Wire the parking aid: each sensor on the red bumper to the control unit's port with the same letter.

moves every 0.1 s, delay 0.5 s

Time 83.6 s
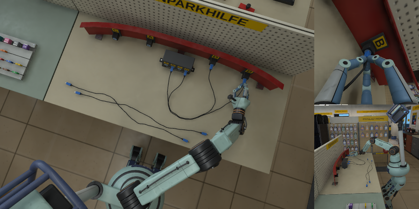C582 R620786317530522593586451484002t500491647i508505647m492505647e546712230

R500502509
R498502502i480489486
R498501501t500512493i486492491m514493491
Rt500501498i497498497m503499497
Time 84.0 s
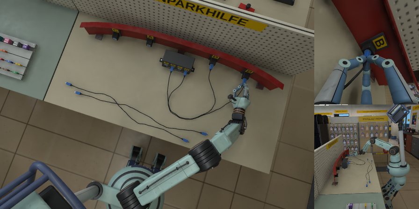C582 R620786317530522593586451484002t500490647i508504646m492504646e546712230

Rt500493500i506502500m495503500
R499501502t500493500i507503500m493504500
Rt500493500i508504501m493504501
Rt500497500i506503501m497502501
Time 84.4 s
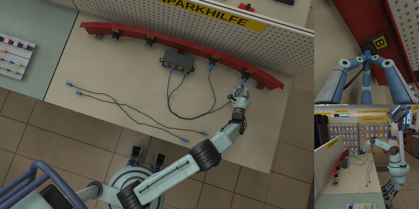C582 R620786317530522593586451484002t500491647i508505646m492504646e546712230

Ri501501500
Rt500501500
hold
hold
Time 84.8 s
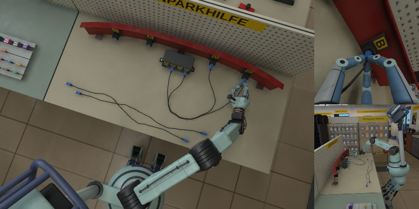C582 R619786317529522593586451485011t500486646i511506646m489507646e546712230

R495496491t500496500i503502500m496502500
R490493482500501500500t500494500i505503500m495503500
R483490475498506500500
R477491473496511501500t500497500
R472491473495515503500
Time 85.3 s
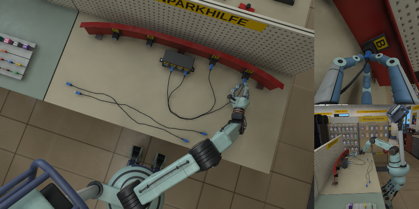C582 R619786317529522593586451485018t500483646i515509646m485509647e546712230

R469493473495517503500
R467494474495518503500
R468496476494518504500
R467497476494518505500
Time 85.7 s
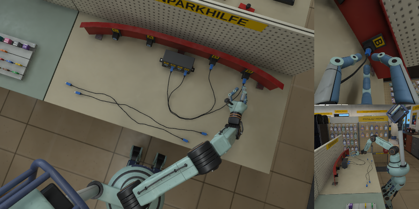C582 R614783309535524591585451480028t500478646i519511646m481511647e543703228

R465497476495519505500
R465497477496519505500
R466498478495518505500
R466499479496518505500
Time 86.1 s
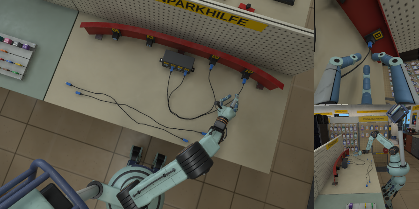C582 R601780297554532578580453463030t500477646i520512646m480512647e531687228

R465499479496518506500
R465499479496518506500
R465499479497519506500
R464500479498519507500
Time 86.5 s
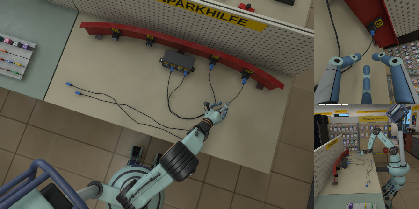C582 R587779286570541558571455446030t500477646i520512646m480512647e516675228

R465501480498519507500
R465502481498519507500
R464502480499518507500
R465503480499518507500
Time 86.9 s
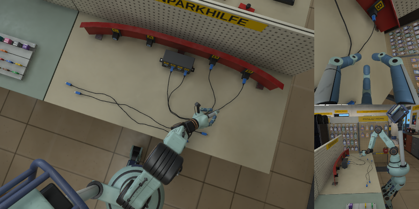C582 R572779276579550536559457432030t500477646i520512646m480512647e503668228

R465503480499518507500
R465504481500519508500
R466504481501519507500
R466505480501519507500
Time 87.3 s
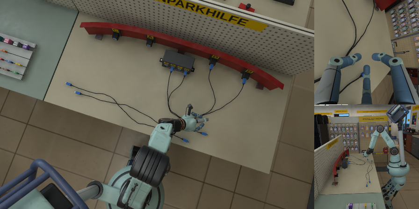C582 R559779267581557515544459420030t500477646i520512646m480512647e493664227

R467507480501518507500
R471512482502517507500
R477515484502516506500
R487510491501510504500
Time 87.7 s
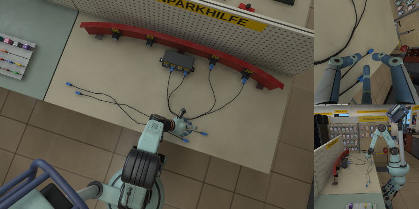C582 R542780257575566492523463410030t500477646i520512646m480512647e486661225

R495504497
hold
hold
R510505495
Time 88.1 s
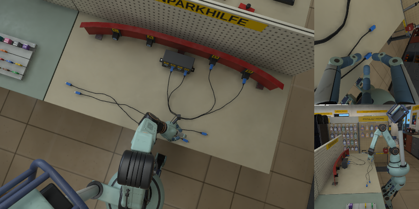C582 R529784248564573476503466406030t500477646i520512646m480512647e483661225

R519510490
R522512488
R520513489
R513513492
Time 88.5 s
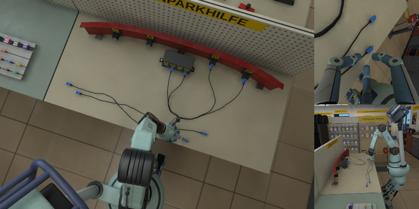C582 R526786246561574472498467406030t500477646i520512646m480512647e483661226

R507511496
R503508499
R501505500t500502501i496498500m504497500
Rm503496500
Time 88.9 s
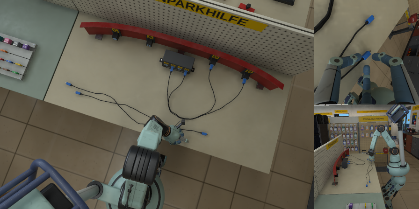C582 R534790242561574472498467406030t500477646i520512646m480512647e486663227

Rt500501502i496498500
Rt500501502i496497500m502496500
Rt500501502i496497500m502497501
Rt500497501i496497500m500498500
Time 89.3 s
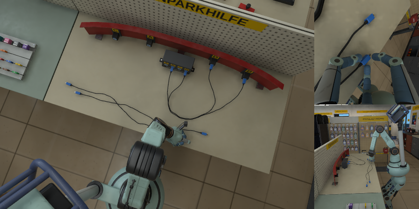C582 R536794240561574472498467406028t500479645i520512646m482513646e489665230

Rt500496501i496498500m498499500
Ri496498500
Ri496498500
Ri499500500
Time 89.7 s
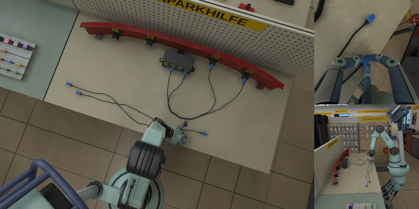C582 R536794241561574473498467406016t500485645i515509647m486509646e490665231

Rt500502499i493496496m505496497
Rm506495497
hold
R500499499
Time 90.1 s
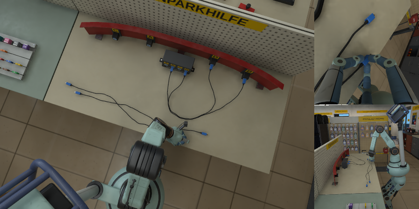C582 R537794240561574473498467406014t500485645i511506647m486509646e490665231

R500495500
R500490500t500503499m505496497
R500487500t500505498m507495496
R500484500t500506498m508494496
R500483500t500507497i497498498m508493495
R500489500t500507497m508492495
hold
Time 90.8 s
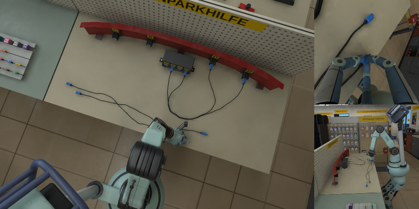C582 R537793240561574472498467406009t500484645i507504645m488508645e489665230

Rt500507497i498498499
Rm508491495
R500499502t500509496i496497498m510490493
R497494511499493498500t500512494i492495495m513488490
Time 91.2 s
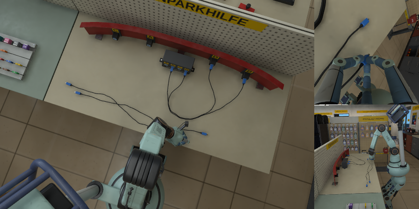C582 R537787240561574472498467406008t500485645i506503644m489508645e487661224

R495489521498485497500t500513493m514487489
R493490527499482496500t499514493m515486489
R493494530499482496500t499514493i493496496
R493497531499482496500t499514493m515485489
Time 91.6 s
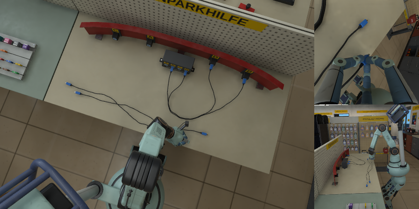C582 R537786240561574472498467406007t500485645i505503644m489508645e487660223

R494497531500482496500t499514493i494496497
R494498530500482496500
R494498531501482496500
R494499530501482496500t499516491i492495495m517483486
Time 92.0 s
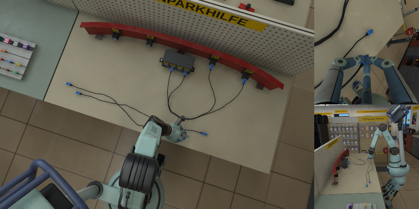C582 R535782248568571482513465407005t500486645i504502643m489507645e484659222

R494499531501482496500t499515492i494496496m516483487
R495499530501482496500t499517490i492495494m519482484
R495500530501481496500t499516491i494496496m517483485
R495500530502481496500t499517490i493495496m519482484
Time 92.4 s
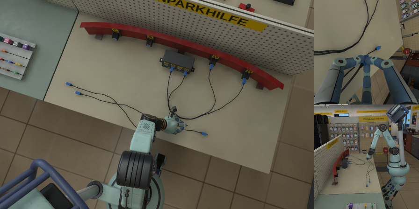C582 R533781261574568498532463413005t500486645i504502644m489507645e482660225

R496500531502482496500t499519488i491494494m521480481
R496500531503482496500t499521487i490494493m522480480
R496501531503482497500t499521488
R497501531503481497500t499520488i491494494m522479480
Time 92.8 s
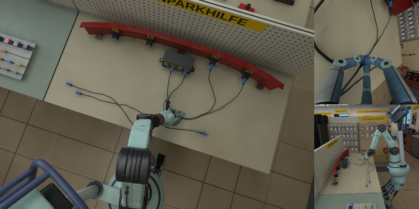C582 R530781276575562522554460426005t500486645i503502644m489507645e481662227

R497501531503481497500t499519488i492494494
R498501530503482497500t499519488i492495495
R498502531503482497500t499520488i493495495m522479479
R499502531504482497500t498520488
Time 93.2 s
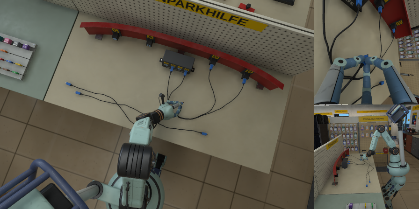C582 R528781289571558540568459440004t500486645i503501644m489507645e482664231

R499503531504481498500t498519488i494495496m522479480
R500503531504481498500t498519488m521479480
R502503531504483498500t498520488i494496497
R504505529503487499500t498520488i495496497m522478479
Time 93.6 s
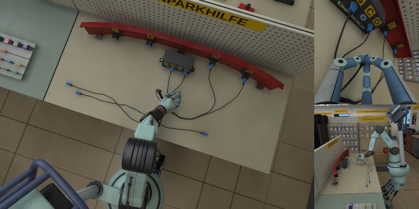C582 R526781305558552563582457461004t500486645i503501644m489507645e485667234

R504505524502492500500t498520488
R503502514t498520488m521478480
R501500505500499500500t498517490i498498499m518479483
Rt500512495i488493491m516490490
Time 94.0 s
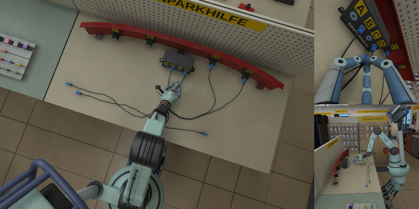C582 R525782319540547579588455482004t500486645i503501644m489507645e491672239

hold
Rt500512494
R502499505
R504499510499499501500
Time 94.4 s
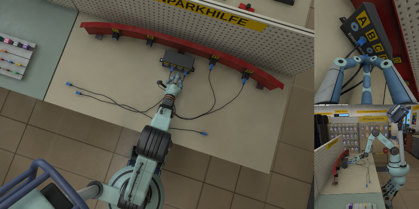C582 R526784329529544585589455492004t500486645i503501644m489507645e496677243

R503500510
R502500507499500500500
R501500505
R501500504
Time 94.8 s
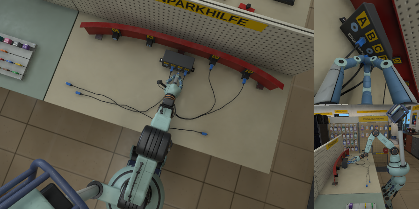C582 R526784329529544585589455493004t500486645i502501643m489508645e496677243

R502500504
R502500505t500514493i487493490m518488488
R502501506t500516492i485492489m520487487
R502502507t500518490i483491487m522485484
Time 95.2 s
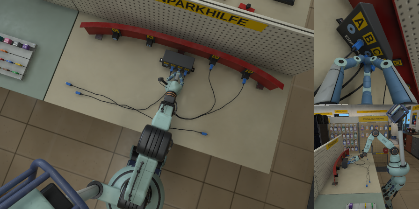C582 R528784333528545584589456494004t500486645i502501643m489508645e496677243

R503503508i483491486m523485483
R503503509t500518490
R503504508
Ri489494491
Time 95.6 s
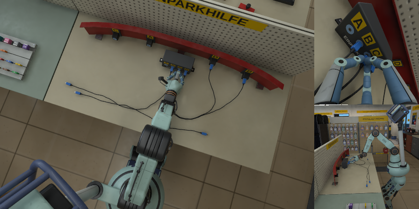C582 R528783334528546584589455494004t500486645i502501643m489508645e496678244

Ri495496496m514485487
Rt500495505i518509518m491499508
Rt500495505i518509518m491499508
Rt500500503i515508515m493498505
